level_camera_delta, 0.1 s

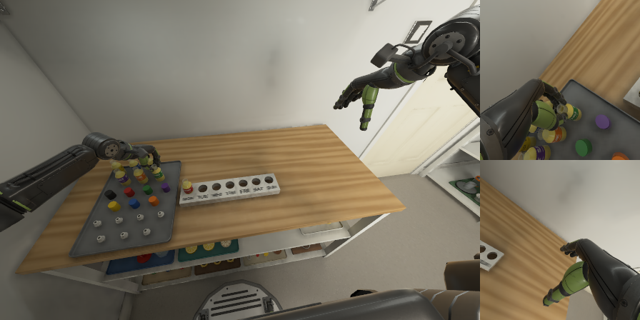R 319 239 419, 0 100 0, -15 0 99, 96, tips 15 -12 123, 21 106 124, 4 106 125, -13 107 122, -28 104 102. L -358 491 447, 0 100 0, -19 0 -98, 14, tips 14 -33 124, 24 -61 126, 6 -62 125, -10 -40 61, -21 -40 55. Base. Camera 1359, 0 71 70, 100 0 0

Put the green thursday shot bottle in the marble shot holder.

R500500500t500500500 L504486499500500500487t502484495i498510497m500506497r500500498l500500498 B500500500
